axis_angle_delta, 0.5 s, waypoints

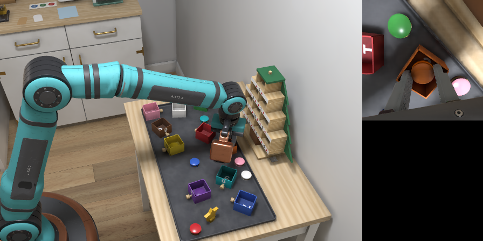R 817 69 47, 3 8 -100, 90 -43 0, 34. Camera 487 -849 1050, 13 72 -68, 98 -18 -1

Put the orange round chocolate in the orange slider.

position: 0.1 0.1 -1.3; rotation: -0.84 0.40 -0.37 5.4; gripper: 3.8
